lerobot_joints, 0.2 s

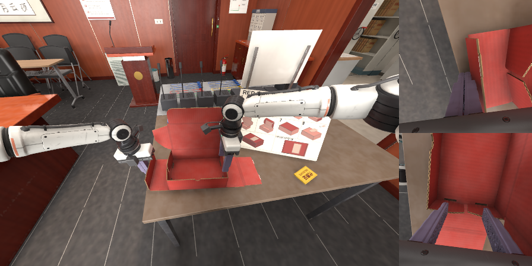R joints 99 29 -112 93 97 -72 -27, 480 -131 83, 1 0 -100, 100 -1 1, 68. L joints 89 40 -113 90 95 -62 46, 487 196 13, -1 -13 -99, -2 -99 13, 0. Torso joints 372. Base. Head -4 42. Camera 150 -5 548, 74 -5 -67, -7 -100 0
{"right_j1.pos": 98.9, "right_j2.pos": 28.6, "right_j3.pos": -112.4, "right_j4.pos": 93.3, "right_j5.pos": 96.8, "right_j6.pos": -71.6, "right_j7.pos": -27.0, "right_grip.pos": 53, "left_j1.pos": 89.4, "left_j2.pos": 40.2, "left_j3.pos": -112.6, "left_j4.pos": 90.0, "left_j5.pos": 95.3, "left_j6.pos": -61.9, "left_j7.pos": 46.2, "left_grip.pos": 0, "t1.pos": 371.8, "forward.pos": 0.0, "left.pos": 0.0, "turn_left.pos": 0.0, "pan.pos": -4.1, "tilt.pos": 42.3}

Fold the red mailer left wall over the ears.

{"right_j1.pos": 97.5, "right_j2.pos": 28.5, "right_j3.pos": -112.9, "right_j4.pos": 92.5, "right_j5.pos": 96.5, "right_j6.pos": -70.5, "right_j7.pos": -27.7, "right_grip.pos": 54, "left_j1.pos": 84.2, "left_j2.pos": 46.3, "left_j3.pos": -107.2, "left_j4.pos": 88.6, "left_j5.pos": 103.7, "left_j6.pos": -56.8, "left_j7.pos": 34.3, "left_grip.pos": 4, "t1.pos": 370.7, "forward.pos": 0.0, "left.pos": -0.1, "turn_left.pos": 0.0, "pan.pos": -4.1, "tilt.pos": 42.3}
